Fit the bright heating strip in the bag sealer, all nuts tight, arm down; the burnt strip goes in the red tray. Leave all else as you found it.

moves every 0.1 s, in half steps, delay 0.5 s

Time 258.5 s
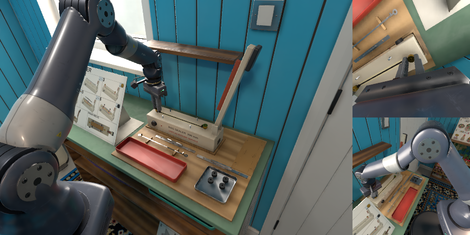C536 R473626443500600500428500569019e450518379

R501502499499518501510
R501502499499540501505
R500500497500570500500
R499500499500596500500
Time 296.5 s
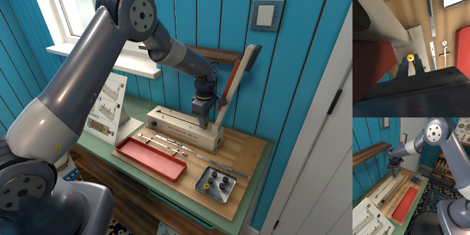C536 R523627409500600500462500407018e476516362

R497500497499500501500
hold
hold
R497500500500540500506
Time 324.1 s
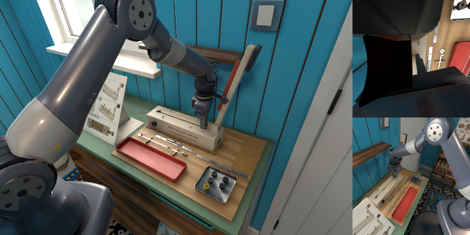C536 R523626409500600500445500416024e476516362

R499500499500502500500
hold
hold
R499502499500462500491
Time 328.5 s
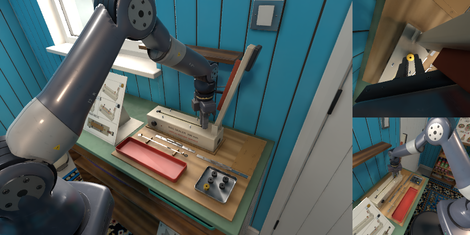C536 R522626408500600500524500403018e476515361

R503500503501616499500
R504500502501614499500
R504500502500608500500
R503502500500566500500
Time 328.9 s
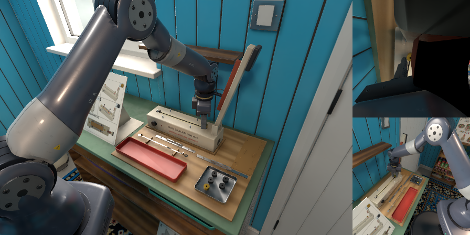C536 R523626409500600500465500406024e476516362

R500502500500522500500
hold
hold
R497500497501462499491
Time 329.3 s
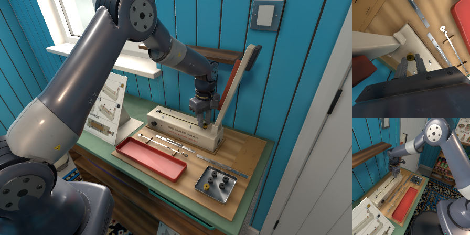C536 R523626410500600500406500467024e476517362

R496500496501422499500
R493500496500398500500
R493502496500388500500
R495502494500384500500
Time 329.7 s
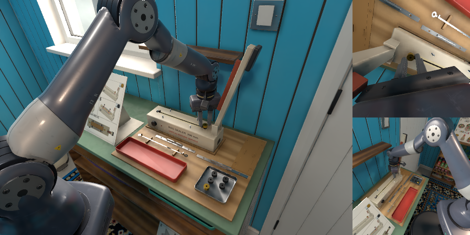C536 R524626410500600500401500486024e476517362

R496502493500384500500
R496502493500386500500
R497502491499392501500
R497502494499432501500
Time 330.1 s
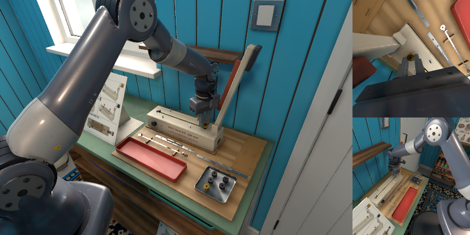C536 R523626409500600500426500433019e476516362

R499502496500478500500
R499502499
hold
R499502499500506500510
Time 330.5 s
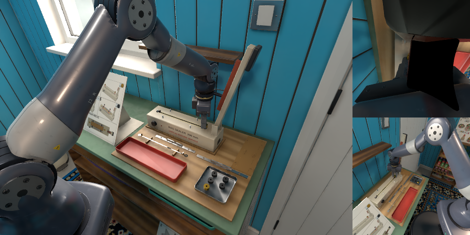C536 R523626408500600501505501400019e476515361

R497502500500538500505
R499502501500574500500
R501500504500598500500
R501500504500610500500
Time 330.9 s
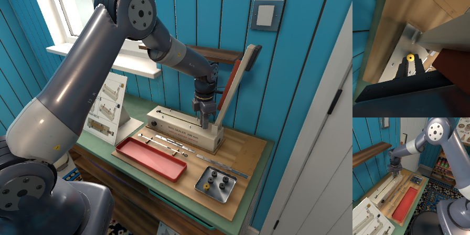C536 R523626408500600500524501403019e476515361

R501500504500616500500
R501500504500616500500
R504502504500614500500
R504502502500608500500
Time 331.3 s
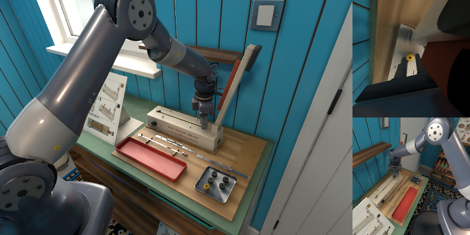C536 R522626408500600500486500401024e476516361

R503500500500568500500
R500500497501522499500
hold
R499500499500500500500
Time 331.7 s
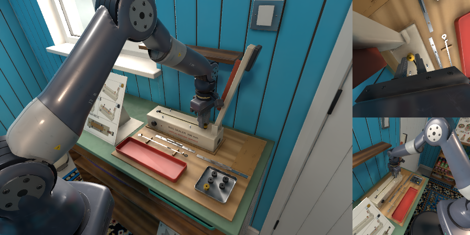C536 R523626410500600500415500447024e476517362

hold
hold
R497502497500462500492
R494502497500422500500
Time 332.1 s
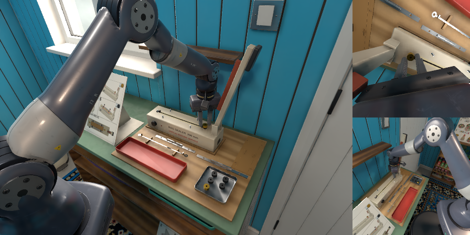C536 R524626410500600500401500486024e476517362

R494500497500400500500
R495500494500390500500
R495500494500384500500
R496500493500384500500
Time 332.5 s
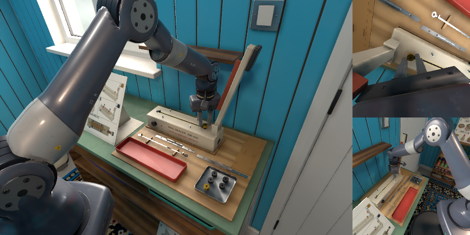C536 R524626410500600500402500482024e476517362

R496498493500384500500
R499496493500390500500
R497496494500432500500
hold
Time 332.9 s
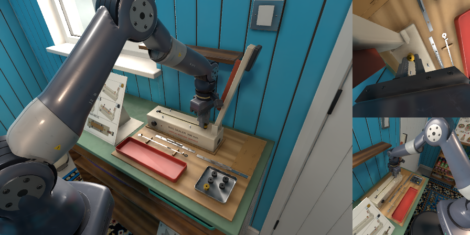C536 R523626409500600500443500418019e476516362

R499500499
hold
hold
R499492499
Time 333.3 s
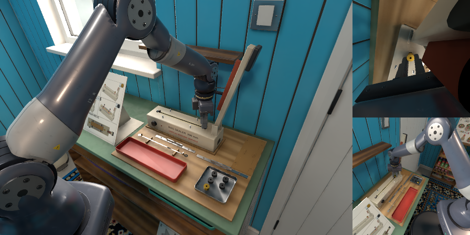C536 R523626408500600500521500402019e475515361

R499480499
R496458496
R493442490
R487450477
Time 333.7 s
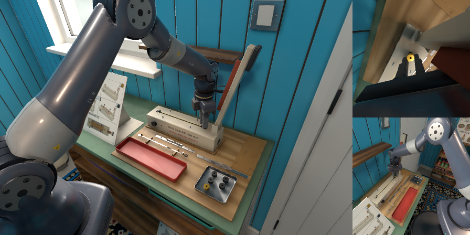C536 R522625408500600500524500403019e475515361

R481474463
R482504443
R487528422499498501500
R498540404499494501500
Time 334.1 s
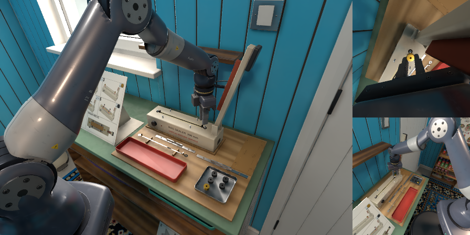C536 R522617407500600500524500403019e473510358

R508544391500486500500
R514546386500468500500
R517544389499452499500
R518544390499446499500
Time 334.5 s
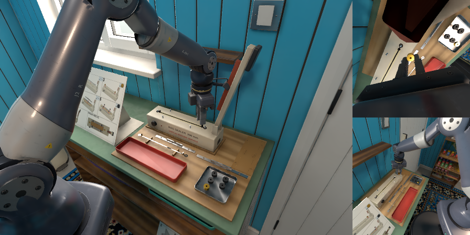C536 R518616395500600500525500403019e471504351

R519546392500442500500
R518546399500446500500
R516544409499454499500
R511538435499468499500
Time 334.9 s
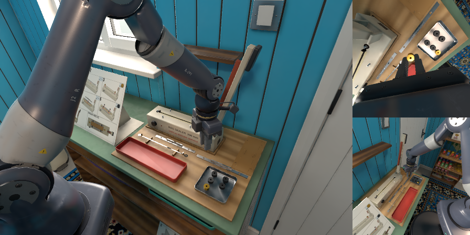C536 R521626371500600500546500411019e476502342

R506532459499480499500
R502518479499490499500
hold
R500502500
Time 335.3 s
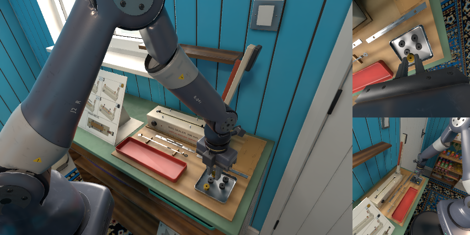C536 R525636348499600501577501436019e485506332

hold
hold
hold
R499500501
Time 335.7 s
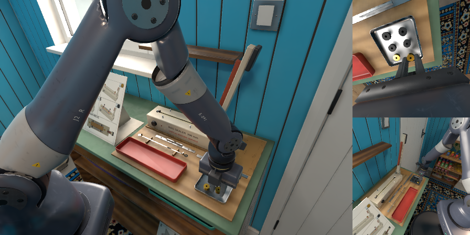C536 R526640342500600500583500444019e488508330

R500502503
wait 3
R497512500
R499522501500502500500
R499524501
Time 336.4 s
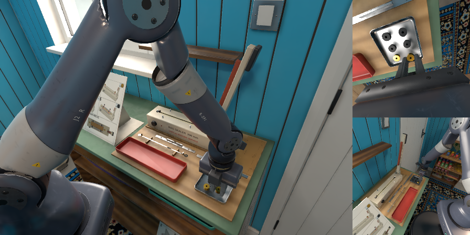C536 R527640343500600500583500444019e488508330

R499520499
R499512499
hold
hold
R500502500
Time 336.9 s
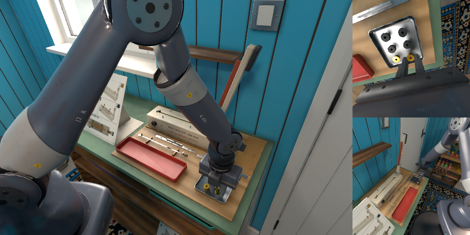C536 R526643343500600500582500443019e490510331

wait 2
R497502500
R497502500500500500510
R497502500500500500509
hold
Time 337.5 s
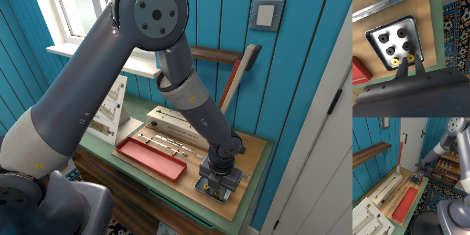C536 R527645343500600500582500443019e491511331

hold
hold
R500492500
R500478500
R497470514
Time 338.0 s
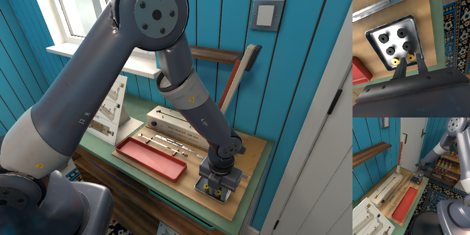C536 R526645343500600500582500443028e491511331

R492468535
R488466563
R483464587
R480466601500504500500
R479466607500508500500
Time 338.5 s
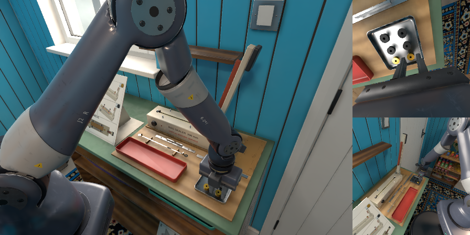C536 R526641343500600500582500443028e488508331

R479468607501536501500
R481470605501574501500
R482472601500598500500
R485474596501606499500
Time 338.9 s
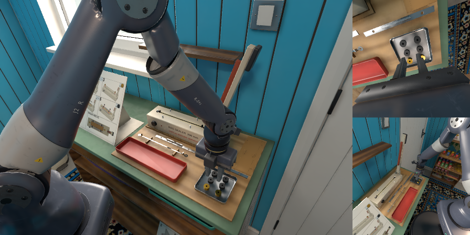C536 R524633359500600500582500443028e480505340

R493474589503604500500
R500474585503602500500
R506484577501588501500
R511498561501568501500
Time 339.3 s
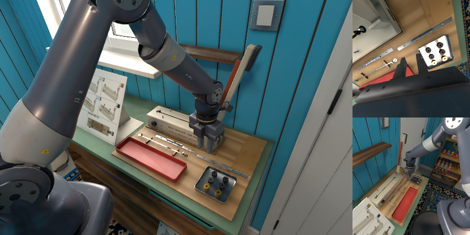C536 R519626383500600499553500416028e474505350

R513514540500552500500
R508530520501538499500
R503528509501522499500
hold
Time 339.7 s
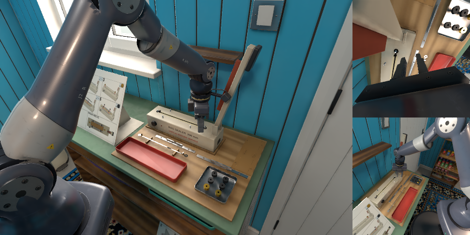C536 R518620403500600500479500402028e472509358

hold
hold
hold
hold
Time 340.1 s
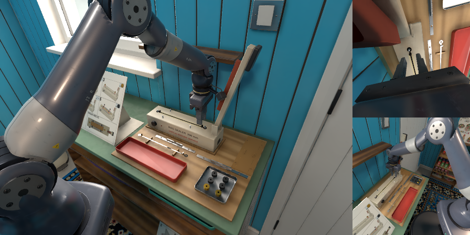C536 R521624411500600500445500416028e474515362

R499502496
R499500496500502500500
R500500497
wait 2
R499502499500500500490
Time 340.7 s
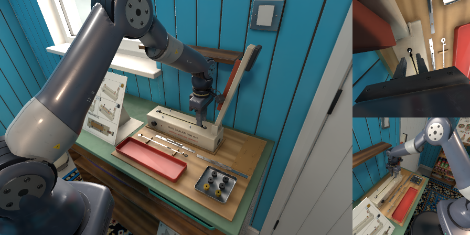C536 R520624411500600500445500417028e474515362

hold
hold
hold
R499504499
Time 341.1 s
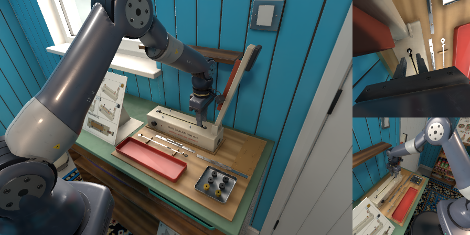C536 R521624410500600500444500417028e474515362

R499512499
R499520499
R500520500
R500516500
hold
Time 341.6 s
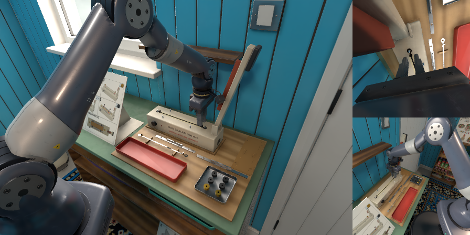C536 R521625410500600500444500417018e474515362

hold
R499500499500500500482
hold
hold
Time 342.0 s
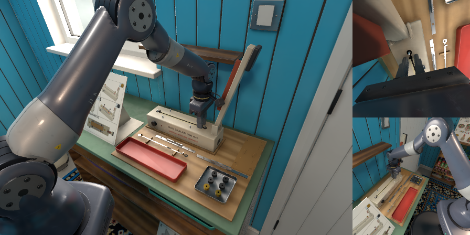C536 R521629411500600500444500417018e475517363

hold
hold
R499488499
R499472499
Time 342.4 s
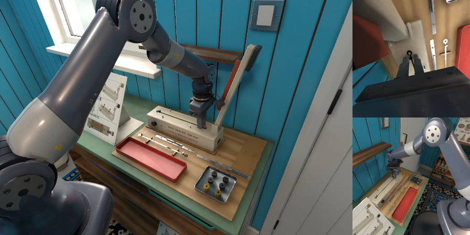C536 R521629411500600500444500417008e475517363

R493466490
R484470480
R470484459
R454502439
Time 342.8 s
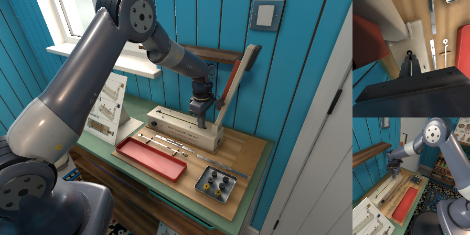C536 R521628411500600500444500417007e475517363

R442518423
R435530416
R432538413
R434540414
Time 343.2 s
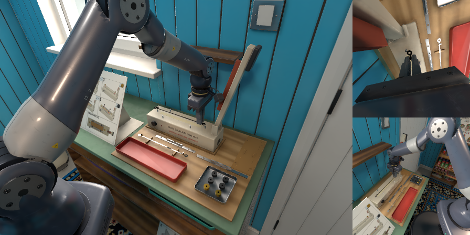C536 R517622406500600500444500417007e471510359

R438542419
R444540429
R455536443
R469532461
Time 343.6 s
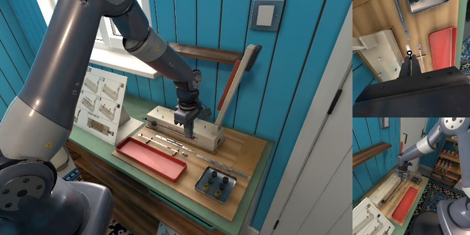C536 R504627388500600500444500417007e467502352

R484522480
R495510491
hold
R500502500
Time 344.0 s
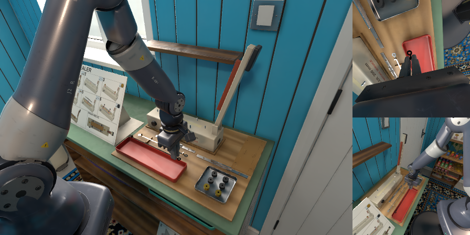C536 R491636373500600500444500417007e467500350

hold
hold
hold
R500502500
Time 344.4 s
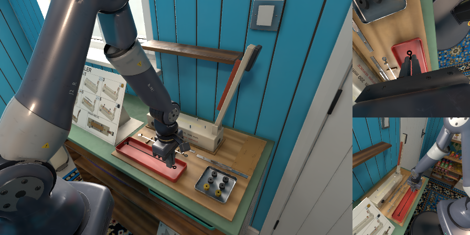C536 R489638370500600500444500417007e468501350

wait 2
R498512504
R496522507
R497524506
R497522503
R499520501
R500518500
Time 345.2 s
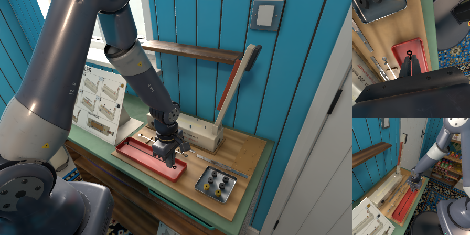C536 R489639371500600500444500417007e468502351

R500514500
R500512500
hold
R499506499
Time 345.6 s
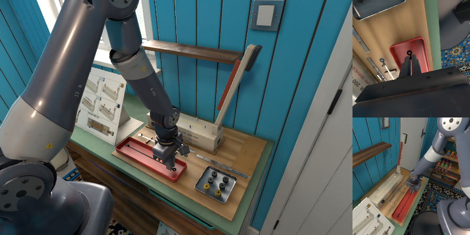C536 R489644372500600500444500417007e470506354

hold
hold
R500502500
hold
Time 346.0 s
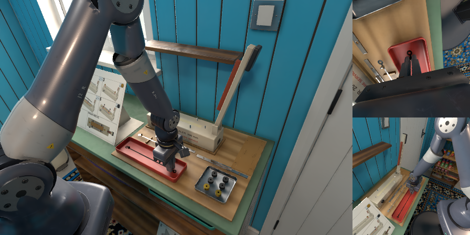C536 R489646372500600500444500417007e471507355

hold
hold
R499502499500500500511
hold
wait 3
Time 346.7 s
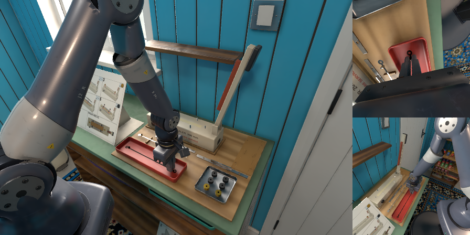C536 R489646372500600500444500417007e471507355

R500496500
R499488499
R500482497
R500478500
R494478511
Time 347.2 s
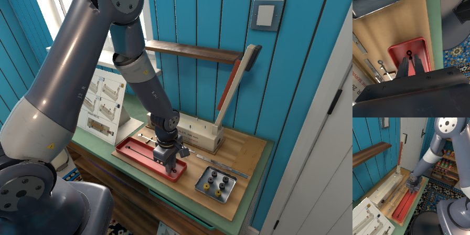C536 R489646372500600500444500417018e471507355

R485480528
R474484551
R462488574
R456494588
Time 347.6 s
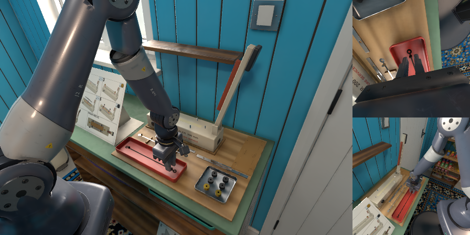C536 R489642372500600500444500417018e469504353

R454496595
R454500592
R459504582
R468510563
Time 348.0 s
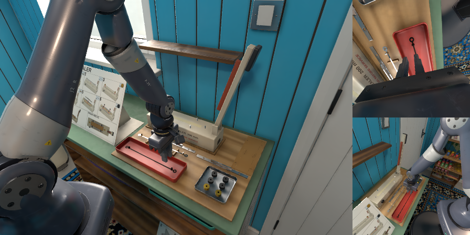C536 R483638383500600500444500417018e462502357

R479516542
R489512524
hold
hold
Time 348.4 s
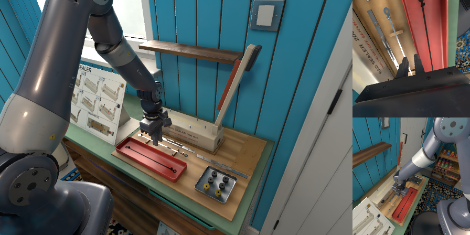C536 R474637403500600499444500417018e454506367

R500502497
hold
R500502497
hold
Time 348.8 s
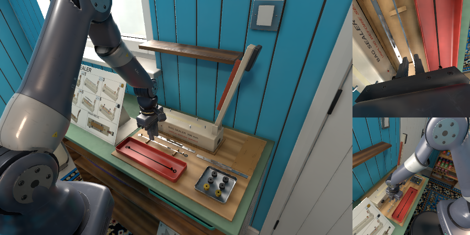C536 R471639409500600500444500417018e452508370

R500502497
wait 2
R499512499500500500496
R499522499
R500524500
R500520500
R499518499
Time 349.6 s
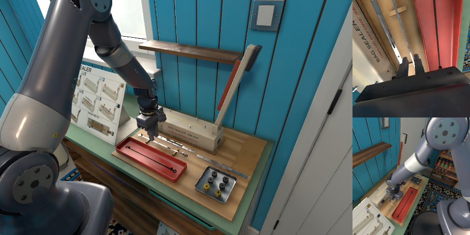C536 R471639409500600500444500417018e452508370

R499516499
hold
R501504499
hold
